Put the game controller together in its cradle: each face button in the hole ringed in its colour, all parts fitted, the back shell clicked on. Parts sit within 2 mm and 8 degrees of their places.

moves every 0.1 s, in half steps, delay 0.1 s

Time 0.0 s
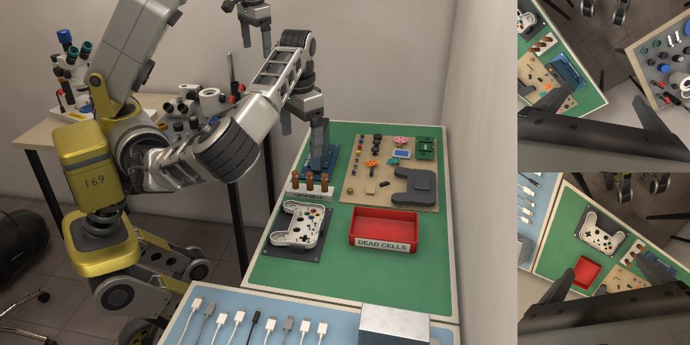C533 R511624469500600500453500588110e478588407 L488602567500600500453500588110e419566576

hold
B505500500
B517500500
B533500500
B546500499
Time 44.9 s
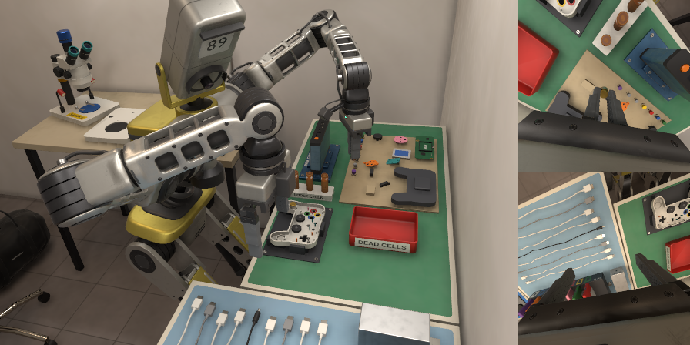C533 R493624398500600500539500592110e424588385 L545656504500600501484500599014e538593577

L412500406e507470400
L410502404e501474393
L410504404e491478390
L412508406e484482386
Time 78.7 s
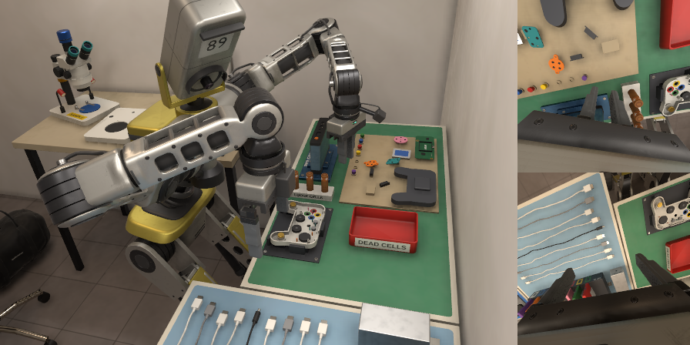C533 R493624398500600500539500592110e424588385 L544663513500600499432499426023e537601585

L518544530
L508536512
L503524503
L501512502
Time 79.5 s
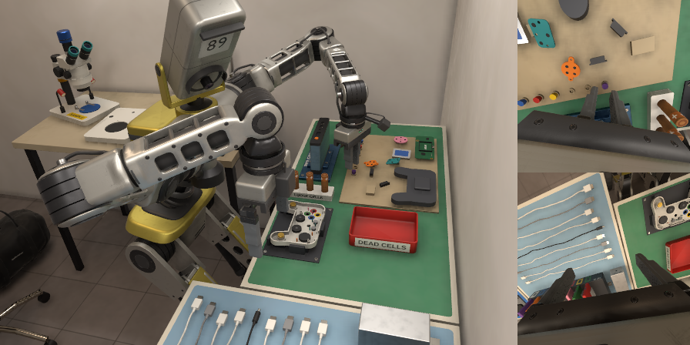C533 R493624398500600500539500592110e424588385 L549674522500600500432500426023e536608592

hold
L500504500
L499510498
L499514498
L500514500
L500512500
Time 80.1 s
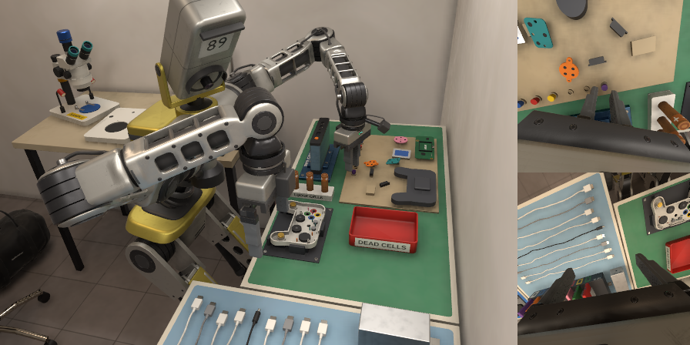C533 R493624398500600500539500592110e424588385 L549676521500600500432500426023e536609591

L500510500
L500506500
hold
hold
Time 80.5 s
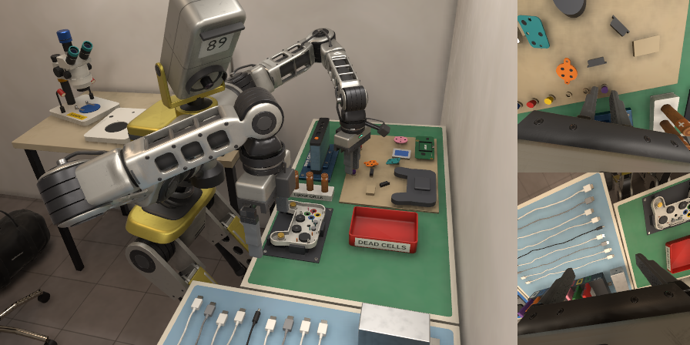C533 R493624398500600500539500592110e424588385 L549678521500600500432500426023e537609591

L500500500500502500489
hold
hold
hold
L500500500500498500496
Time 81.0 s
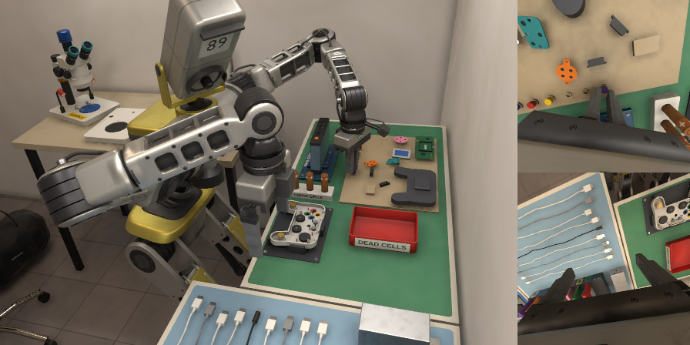C533 R493624398500600500539500592110e424588385 L549678521500600500432500427012e537609591

hold
hold
hold
L500500500500502500497
hold
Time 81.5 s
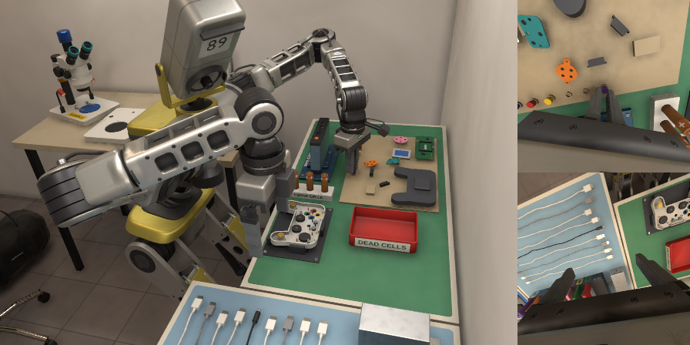C533 R493624398500600500539500592110e424588385 L549678521500600500432500427011e537610591

hold
L500488500
L499474498e497484497
L495456489500496500500e498474492
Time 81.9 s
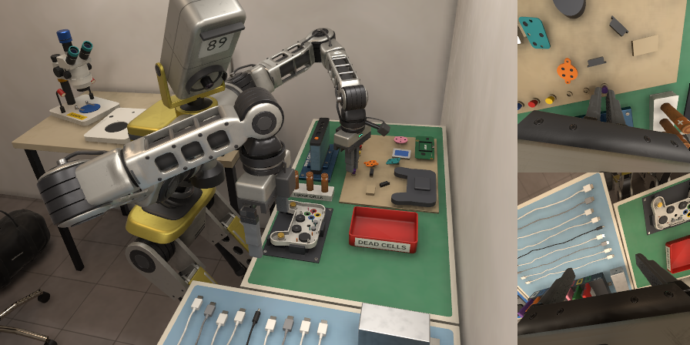C533 R493624398500600500539500592110e424588385 L549676521500600500432500427011e536609591

L485444477500494500500
L469440453500490500500
L453442429501486502500
L444452413501482502500
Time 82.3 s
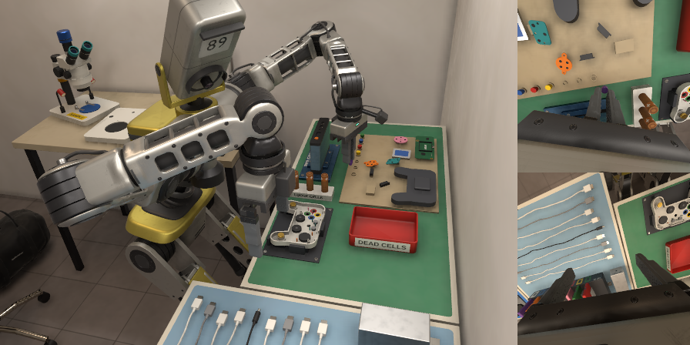C533 R493624398500600500539500592110e424588385 L544665514500600500436500423011e537603587

L441464409500480500500e517450407
L440476406500480500500e511452400
L439484404500480500500
L439492404500480500500
